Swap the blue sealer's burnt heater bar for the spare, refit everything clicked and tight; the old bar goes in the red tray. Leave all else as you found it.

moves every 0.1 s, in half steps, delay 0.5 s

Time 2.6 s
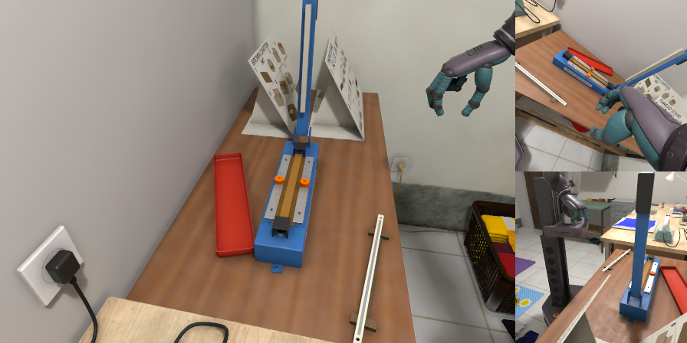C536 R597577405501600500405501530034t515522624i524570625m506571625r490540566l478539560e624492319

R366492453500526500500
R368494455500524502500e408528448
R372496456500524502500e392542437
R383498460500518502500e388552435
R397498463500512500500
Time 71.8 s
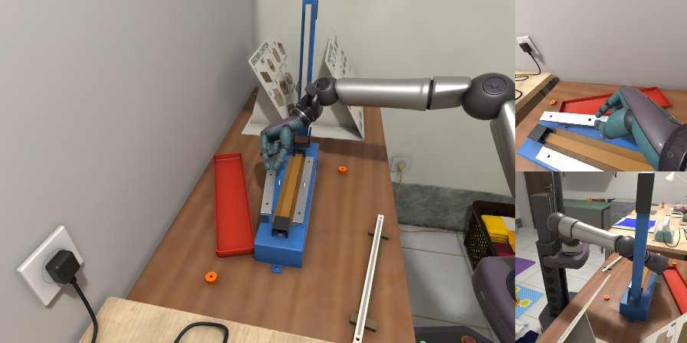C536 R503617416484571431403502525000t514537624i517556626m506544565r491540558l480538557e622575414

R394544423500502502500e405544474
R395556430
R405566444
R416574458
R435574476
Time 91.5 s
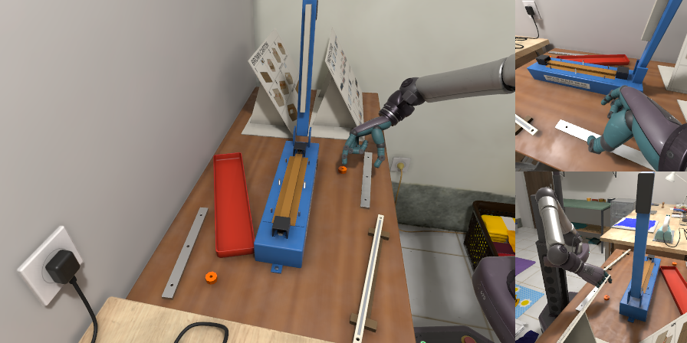C536 R566630436485583447403499526045t515507620i515590625m506543574r490541566l479539560e643551393

R385488438542500495500t500501500i501495500
R389492443540500495500t500499500i500496500
R398494449537500497500t500499500i500498500
R413500455531500500500t500502500
R433510467520500500500t501500500
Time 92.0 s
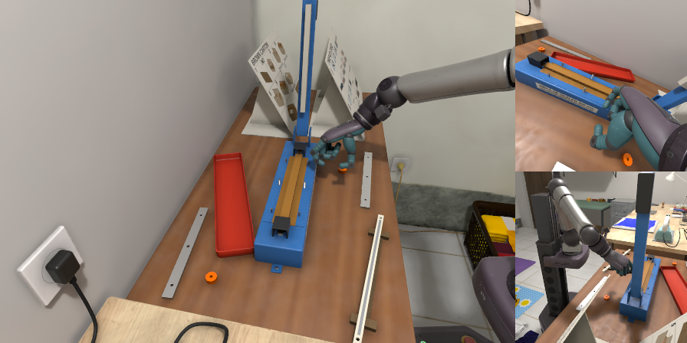C536 R543627423489596474403496525019t517523606i517572608m506543574r490541566l479539560e634542379

R455520478t501505498i501494497m500500499r500500499l500500498
R476518489t500502500i500500499m500501500r501500500l500500499
Rt500506499i501495498m500500499r500500499l500500499
Rt500500501i500503501m500500501r500500501l500500501
Rm500500501
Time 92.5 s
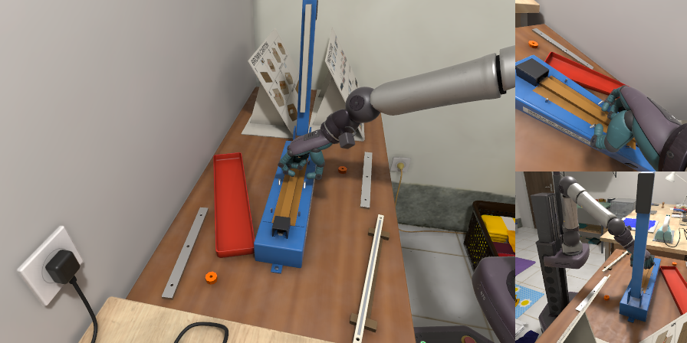C536 R521626414492600499403493523016t517525606i517567608m506543574r490541566l479539560e623539370

hold
Ri499501501
R502504498
R504512499
R504522499
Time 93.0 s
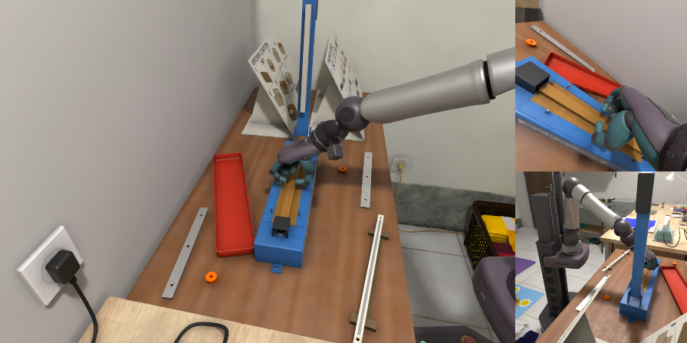C536 R517629412493600502403492523010t517529606i518565607m506543574r490540566l478539559e618540370

R504526501
R502524500
R502516500
R502510500
hold
hold
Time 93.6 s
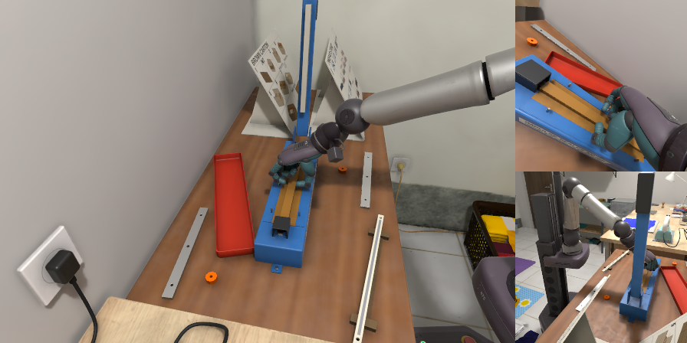C536 R517630412493600502403492523013t517527606i517567608m506543574r490541567l478539560e618541371

Rt500505500i501495500
hold
Ri501495500
Rt501500500i500499499
Rt500500499i500497498m500500499r500500499l501500499
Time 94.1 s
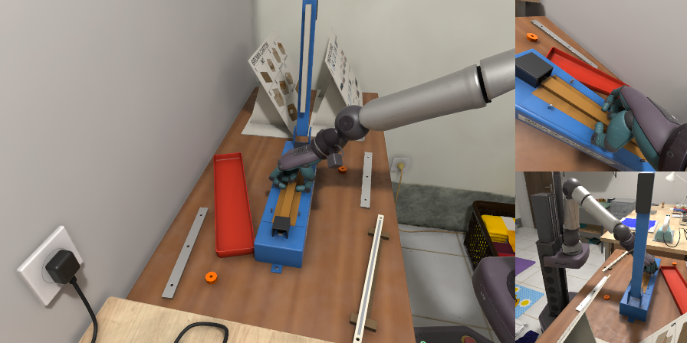C536 R517634412492600502403492523013t517527606i517567608m506543574r490541567l478539560e617541372

Rt501504498i501494497m500500497r500500497l501500497
Rt500507497i501492496
Rm500500497r500500497
Rt500508497i501491497m500500497r500500497l501500498
Rt501508497m500500497l501501498
Rm500500497r500500497l501500498
